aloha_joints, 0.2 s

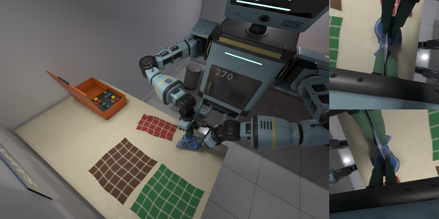R joints 79 33 -86 108 81 -73 -13, 390 -61 159, -3 30 -95, 100 -7 -6, 7. L joints 102 23 -118 103 -79 38 -25, 395 -3 151, -4 -47 -88, -100 9 0, 3. Torso joints 518. Base. Camera 855 31 831, -58 -33 -74, -54 84 6
[1.774, 0.405, -2.052, 1.790, -1.377, 0.655, -0.432, 0.03, 1.382, 0.583, -1.498, 1.880, 1.412, -1.272, -0.225, 0.06, 0.518, 0.000, 0.000, 0.000]

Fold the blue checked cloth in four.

[1.763, 0.403, -2.038, 1.753, -1.354, 0.671, -0.464, 0.06, 1.385, 0.572, -1.493, 1.841, 1.424, -1.275, -0.255, 0.06, 0.518, 0.000, 0.000, 0.000]
